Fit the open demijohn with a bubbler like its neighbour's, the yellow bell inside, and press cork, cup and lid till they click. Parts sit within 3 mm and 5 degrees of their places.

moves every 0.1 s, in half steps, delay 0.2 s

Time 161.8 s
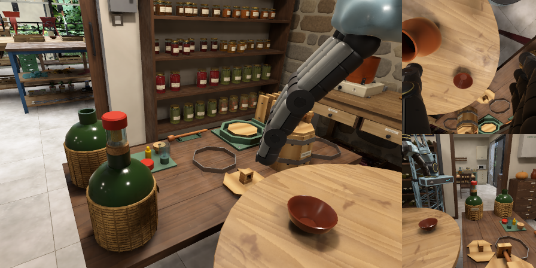C526 R540534306499600500406500534152t500408676i530590678m500590678r470590678e466412235

hold
B505500500
B517500500
B532500500
B546500500
B555500500
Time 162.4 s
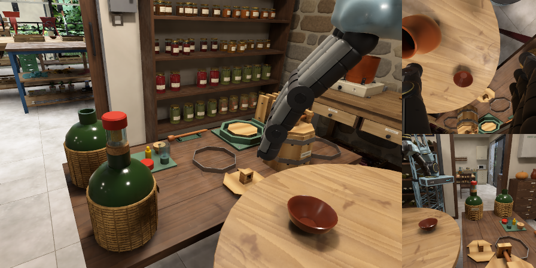C526 R541534310500600500406500534152t500408676i530590678m500590678r470590678e467412238

B557500500
B553500500
B545500500
B531500500
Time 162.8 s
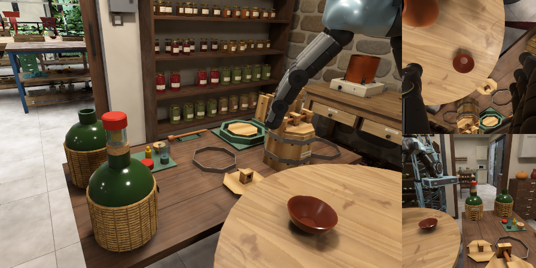C526 R549534332499600500406500534152t500408676i530590678m500590678r470590678e474412258

B515500500
hold
hold
hold
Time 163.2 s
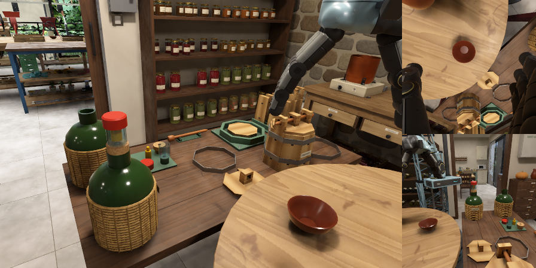C526 R552534342499600499406500534152t500408676i530590678m500590678r470590678e479412271

hold
hold
hold
Ri500505498r500505498
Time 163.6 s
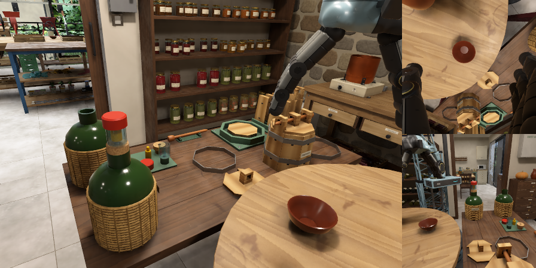C526 R552534342499600500406500534152t500408676i530590678m500590678r470590678e479412271

Ri500516492r500516492
Ri500522488r500522488
Ri500523486r500523486
Ri500516489r500516489
Ri500513490r500513490
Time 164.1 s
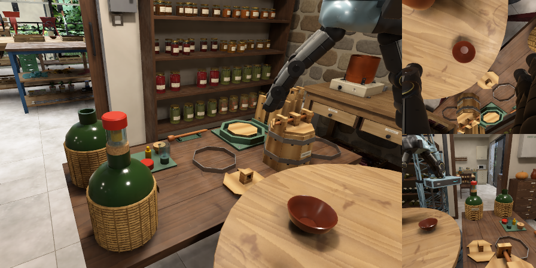C526 R552534342499600500406500534152t500408676i530604672m500590678r470604672e479412271

hold
hold
R489506515t500501500i500502498m500499500r500502498
R478516531t500505500m500495500
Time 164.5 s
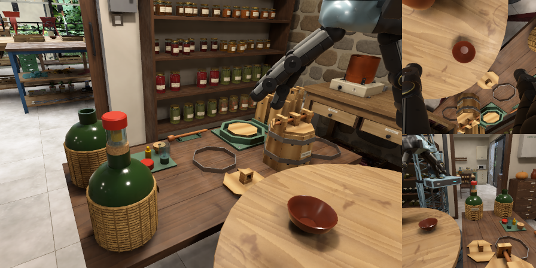C526 R552534342499600500406500534152t500407676i530623659m500590678r470623659e479412271

R464526550t500508500m500492500
R454532563t500510500m500491500
R446538574t500510499m500490499
R440542583t500509499m500490499
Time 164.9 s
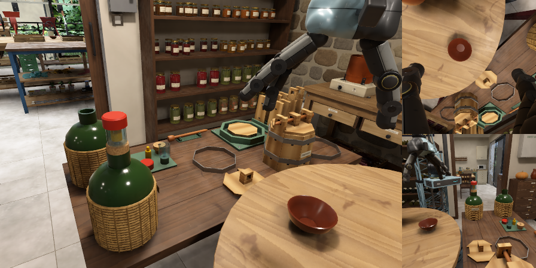C526 R548537348499600499406500534149t500412676i530624657m500585679r470624657e480412273

R438544586t500508500m500490500
R438546586t500507500m500490500
R441544585t500506500m500489500
R439544587t500507500m500489500
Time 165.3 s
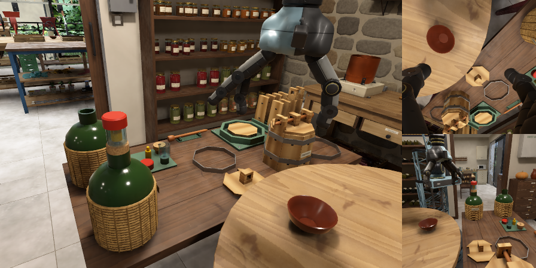C526 R536545364500600499406500534125t500424676i530625657m500572678r470625657e483415282

R438544586t500507500m500489500
R438546586t500508500m500489500
R439546584t500509500m500488500
R439546584t500509500m500488500
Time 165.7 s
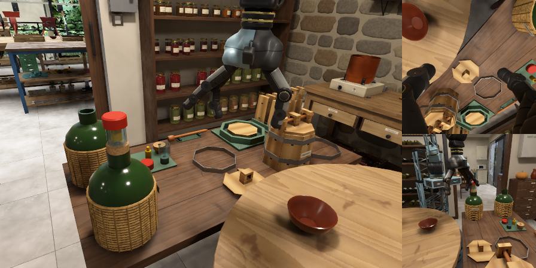C526 R523555382500600499406500534105t500431676i530625657m500559678r470625657e486421295

R439546584t500509499m500495500
R439546584t500509500m500496500
R439548584t500509500
R439548584t500509500m500498500
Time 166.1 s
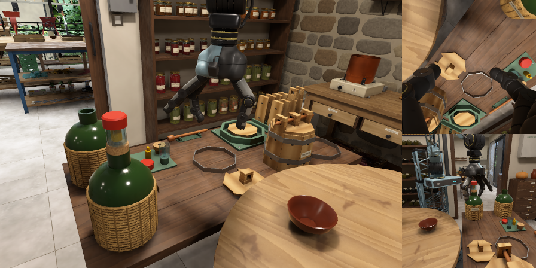C526 R511565400500600499406500534082t500440676i530625657m500546678r470625657e488428310

R439546584t500499500
R439548584t500509499i500497503m500484497r500497503
R440548583t500501500i500500501m500499500r500500501
R440550583t500505500
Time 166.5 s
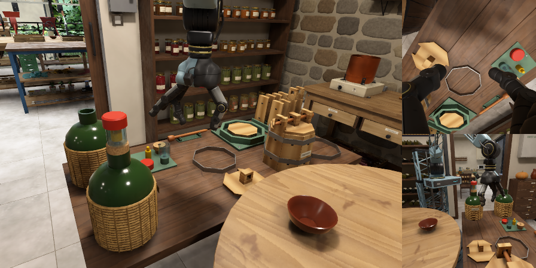C526 R498575418500600499406500534072t500449676i530625657m500544678r470625657e486438326

R440550583503500500500i500501499r500501499
R440552583
R443554582t500502500
R443554582i500503497r500503497
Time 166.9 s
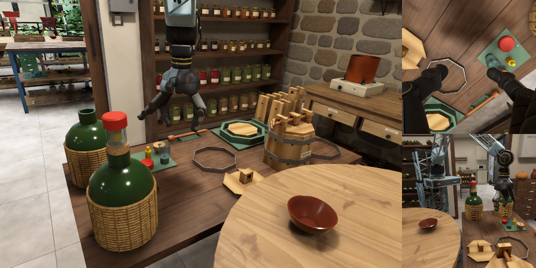C526 R485585435500600499406500534067t500452676i530624658m500542678r470624658e482450342

R442556579i500503497r500503497
R444558578
R452558569
R462554556
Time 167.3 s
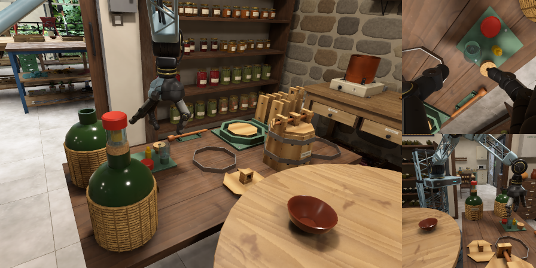C526 R473597453500600499406500534066t500454676i530623659m500543678r470623659e476465356

R475546538
R485536521
R496520509
hold
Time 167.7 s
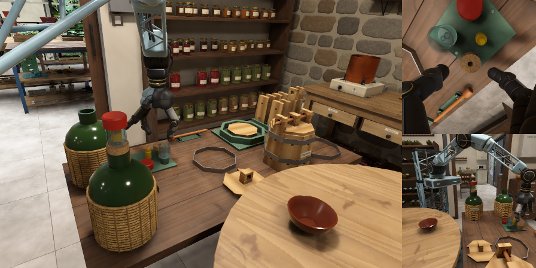C526 R464608465500600499406500534066t500454676i530622659m500543678r470622659e469480366

hold
hold
hold
R503506500t500504500i500502498m500497500r500502498
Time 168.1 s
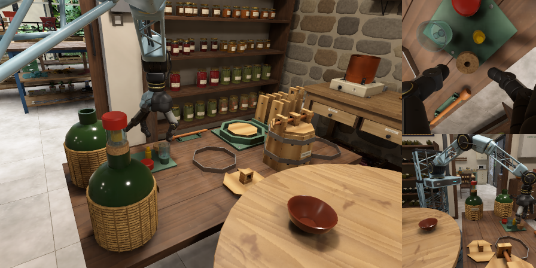C526 R463611466500600500406500534066t500454676i530622659m500543678r470622659e469482367

R506512499m500494499
R506524499t500515497i500499500m500477495r500499500
R502530501t500502500i500503497m500499500r500503497
R500534500i500505496r500505496
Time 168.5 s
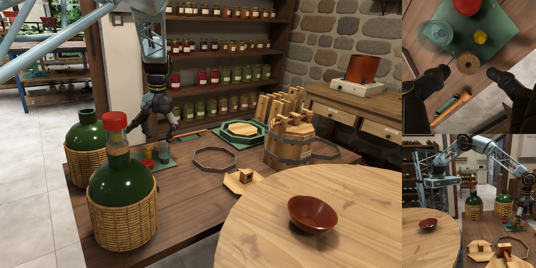C526 R464613466500600500406500534058t500457676i530621660m500539677r470621660e469483368

R500532500t500500501m500503502
R500526500t500504501
R500516500t500505500e506512502
R498508499t500505500m500496500
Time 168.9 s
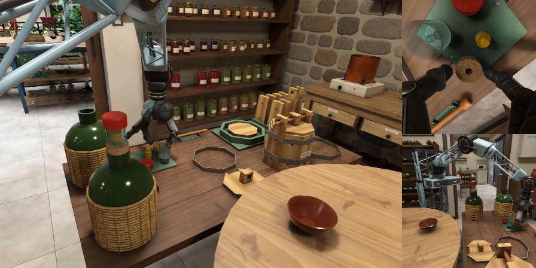C526 R464620466500600499406500534051t500461676i530624658m500535678r470624658e469487369

Rt500501500m500500501
Rt500514496i500497502m500480494r500497502
Rt500528490i500494505m500459482r500494505
Rt500538483i500493506m500446470r500493506
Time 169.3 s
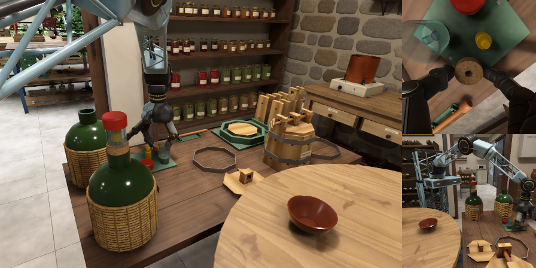C526 R464621466500600500406500534045t500464676i530625657m500533678r470625657e470489370

Rt500537484i500492506m500448471r500492506
R500496500t500537484i500492506m500447471r500492506
R501480498t500536485i500492506m500446471r500492506
R501460498i500492505r500492505
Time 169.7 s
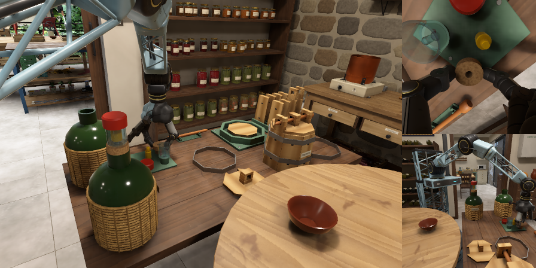C526 R464621466500600500406500534040t500468675i530616664m500531677r470616664e470489370

R497436498i500492505r500492505
R490418493i500492505r500492505
R482404484500496500500i500492505r500492505
R473396476500494500500i500492504r500492504
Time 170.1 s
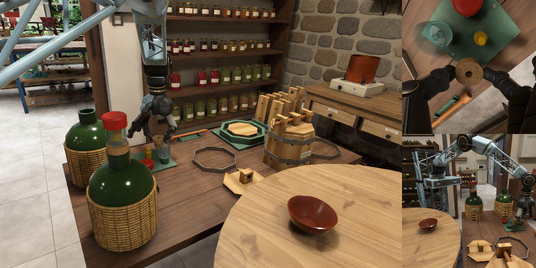C526 R464612466500600500406500534040t500468675i530606670m500531677r470606670e470483368

R462396470498488499500
R454402464498482499500
R446408458497480500500i500497501r500497501
R442414453499480502500
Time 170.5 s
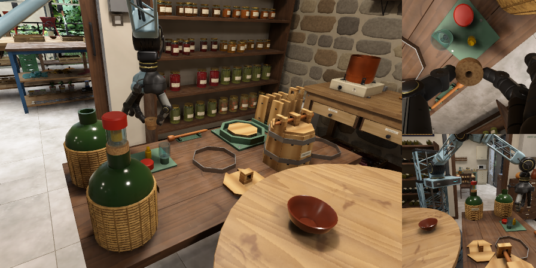C526 R457591460501600500404501527040t500468675i530598675m500531677r470598675e468467361

R438420450499480502500
R434426445497478500500
R428432443497478500500
R426438442498480499500
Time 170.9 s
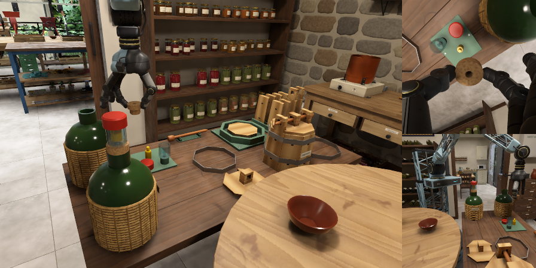C526 R445573450500600501401500513040t500468675i530595676m500531677r470595676e464451351

R421446438500480500500
R420454437499480502500
R425472440497480500500e485466467
R434492447497484500500
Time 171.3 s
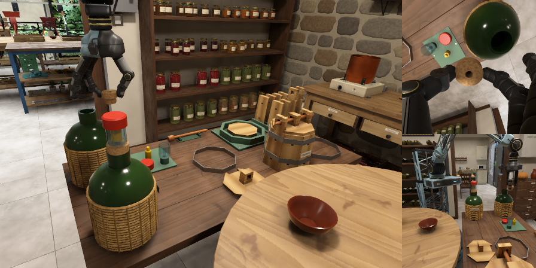C526 R429561438501600501400501497040t500468675i530595676m500531677r470595676e458438340

R454512464499488502500
R474522481499492502500
R491520491
hold
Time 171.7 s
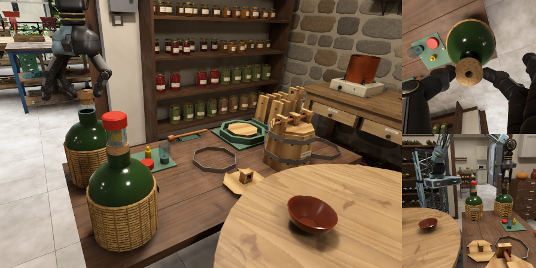C526 R417560428501600501401501487040t500468675i530595676m500531677r470595676e455433335

R500500500
hold
hold
hold
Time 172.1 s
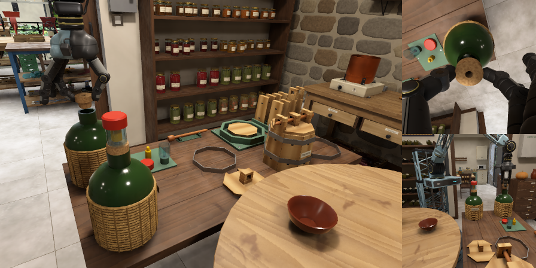C526 R417561428500600500401500486040t500468675i530595676m500531677r470595676e455433336

hold
R502510501499500502500
R503520502500500503500
R503526502500500503500
R500526500
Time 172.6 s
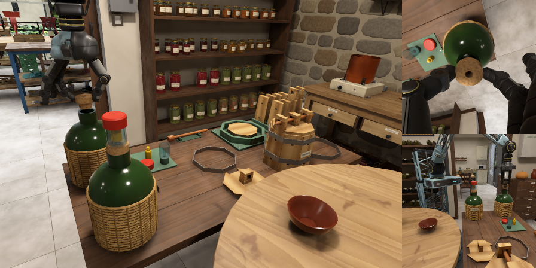C526 R417563428500600499401500486040t500468675i530595676m500531677r470595676e455434336

R498524499
R500524500
R500524500
R500524500
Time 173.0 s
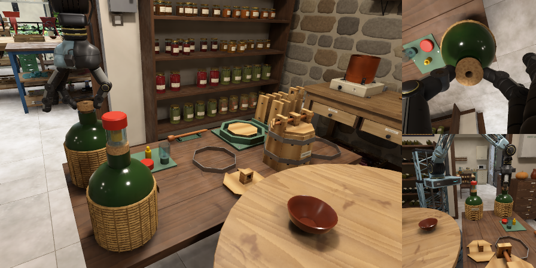C526 R417568428499600500401499486040t500468675i530595676m500531677r470595676e456436339

R500524500
R501528498
R501530498
R501530498
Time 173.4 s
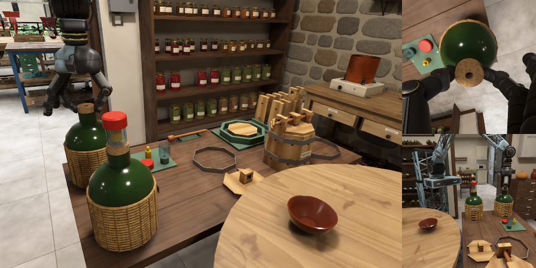C526 R417571428499600500401499486038t500469674i530595676m500530676r470595676e456437340

R501518498m500448473
R501506498
R501504498
hold
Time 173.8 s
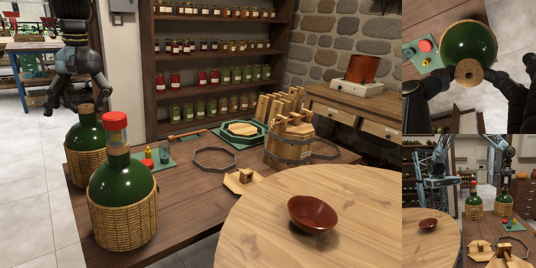C526 R417571428499600500401499486038t500469674i530595676m500530676r470595676e456437340

hold
R500500500
R500496500
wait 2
Rt500528490m500458482
R501498498t500510498m500485496
Rt500499500m500499500
R501500498m500500499
Rm500500499
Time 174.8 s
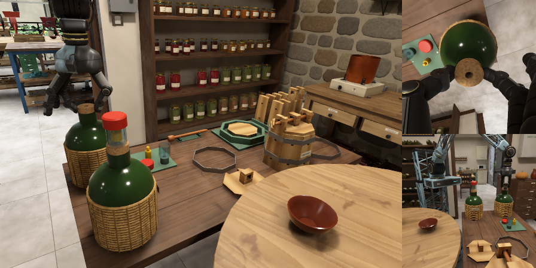C526 R417571428498600500401498486040t500467675i530595676m500531677r470595676e456437340

Rt500500499
Rt500498499m500501500
Rt500493500i500510495m500506501r500510495
Rt500491501i500519489m500508501r500519489
Rt500494501i500520488m500506501r500520488
R500492500i500518488r500518488
R500476500t500500501i500511492r500511492
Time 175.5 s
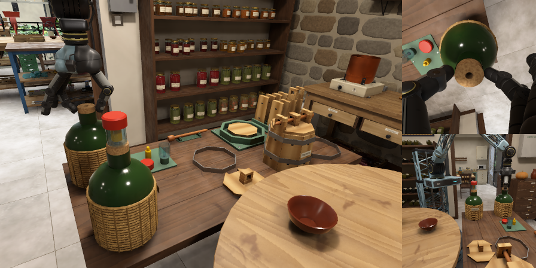C526 R417571428499600500401499486053t500461675i530604671m500537677r470604671e456437340

R508456503i500507494r500507494
R526442509i500504496r500504496
R547440517t500502500i500503497m500497500r500503497
R571446524t500506499i500501500m500491499r500501500
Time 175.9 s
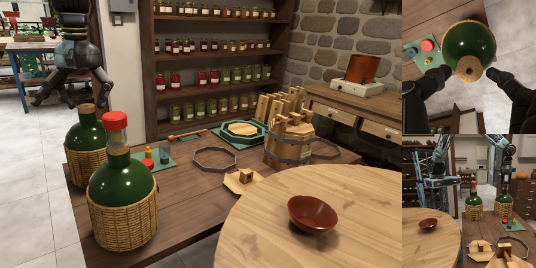C526 R417566428499600500401499486058t500458676i530622660m500540678r470622660e456435338

R586456531498498499500t500501500i500501499m500499500r500501499
R596468535t500503500m500496500
R597484536t500500501m500502500
R597500536m500501500
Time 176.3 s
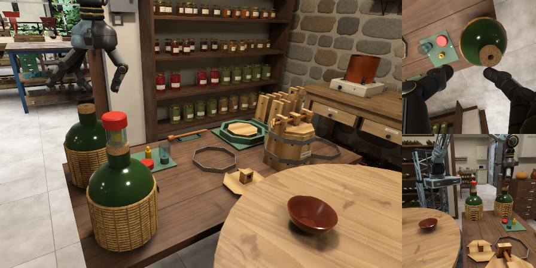C526 R431554433499600500401499485050t500462675i530624657m500535678r470624657e462433334

R596520535501500498500t500499500
R590540533501498498500
R582558530
R567574527
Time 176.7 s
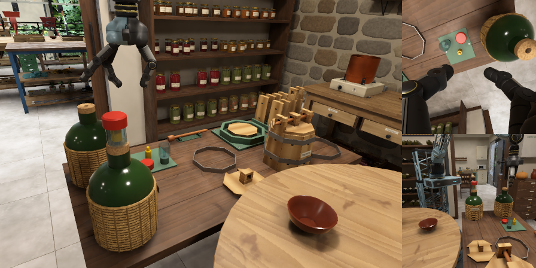C526 R451554441499600499401499484052t500462676i530625657m500536678r470625657e470438336

R555586520
R544594515501498498500
R533598512
R523602509
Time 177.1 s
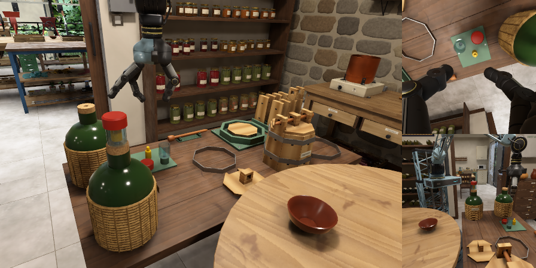C526 R466569446499600499401499484052t500461676i530625657m500536678r470625657e477449343

R514600505501500498500
R508590503
R504572501501498498500
R502554501
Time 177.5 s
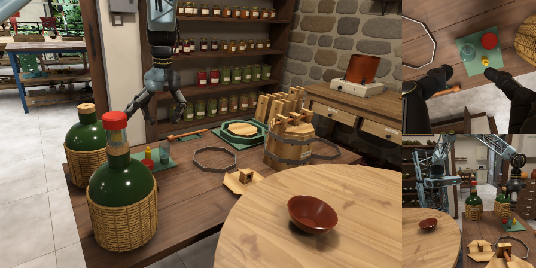C526 R471590448500600499402499483052t500461676i530625657m500536678r470625657e481460351

R500534500
R500514500
hold
hold
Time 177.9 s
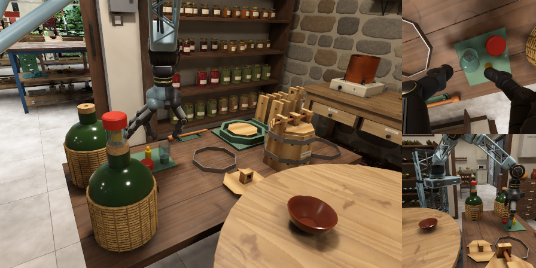C526 R472602448500600499402500482052t500461676i530625657m500536678r470625657e481466355

R498516499
R497534498e506520509
R498546499e506526512
R500542500t500502500m500499500e505524511
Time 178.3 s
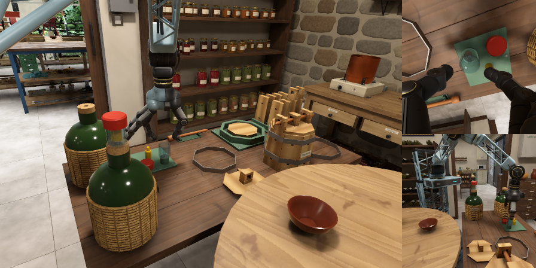C526 R472603448500600500402500482052t500461676i530625656m500536678r470625656e481467355

R500532500t500505500m500496500
R500522500
R500510500t500505500m500496500
Rt500505500m500496500
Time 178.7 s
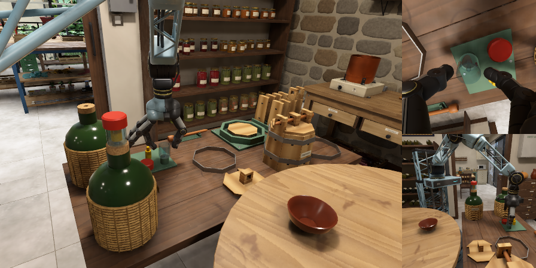C526 R471612448500600499402500482050t500462676i530625656m500535678r470625656e482472358

Rt500505500m500496500
Rt500505500m500496500
Rt500501500m500500501
Rt500513496i500497503m500479494r500497503
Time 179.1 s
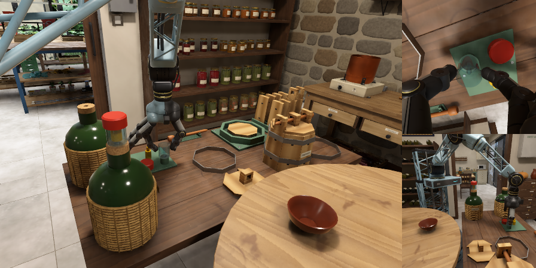C526 R471613448500600499402500482039t500468676i530625656m500531678r470625656e482473358

R501498498t500527489i500495504m500458481r500495504
R501482498t500537482i500493506m500446469r500493506
R500460500t500536483i500492506m500448470r500492506
R497434500t500537483i500492506m500447469r500492506
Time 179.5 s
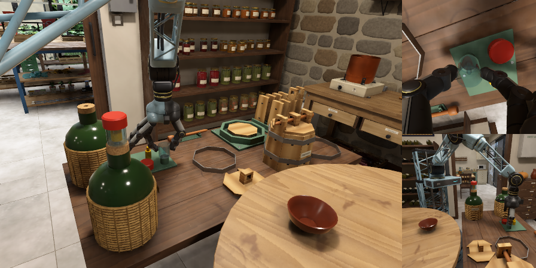C526 R471613448500600499402500482035t500470675i530622659m500528678r470622659e482473358

R494416498i500492506m500446469r500492506
R485400494i500492505r500492505
R472394487500498500500i500492505r500492505
R461394486i500492505r500492505
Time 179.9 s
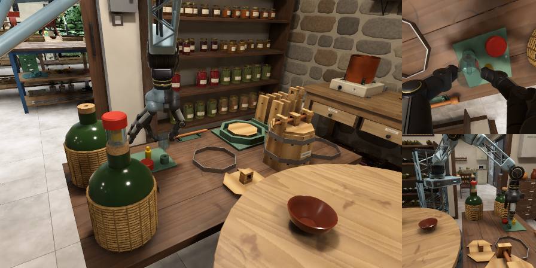C526 R471601448500600500402500482033t500472675i530613666m500528677r470613666e481465354

R451398482i500492505r500492505
R441404479i500492504r500492504
R434408475i500492504r500492504
R427416472497498500500
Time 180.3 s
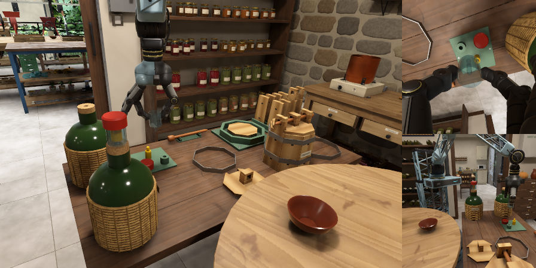C526 R463579445500600500402501481033t500472675i530603672m500528677r470603672e477451346

R422422471
R416430469
R412434468500498500500
R404444465
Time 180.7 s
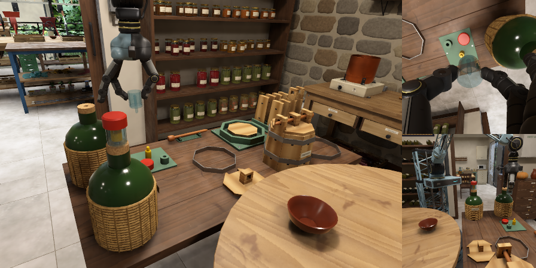C526 R449561439501600500402501480033t500472675i530596676m500528677r470596676e469440338

R404454465
R410472467
R422490471499498502500
R446512478
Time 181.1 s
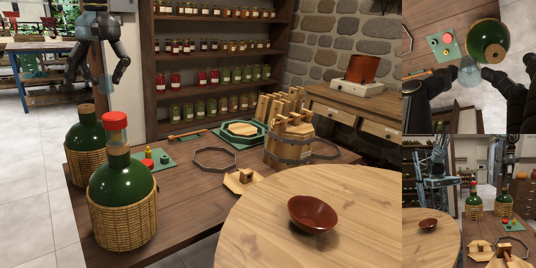C526 R429549432501600500402501479033t500472675i530595676m500528677r470595676e459431332

R470524490
R488520496
hold
hold
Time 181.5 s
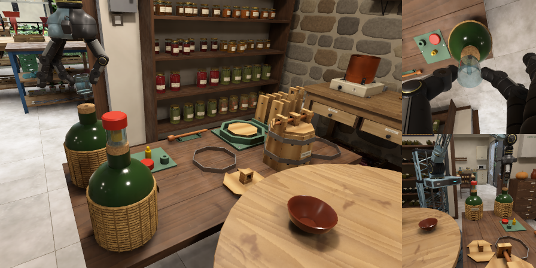C526 R417550428501600500402501479033t500472675i530595676m500528677r470595676e455430331

hold
hold
R504508501499500504500
R506516502499500509500
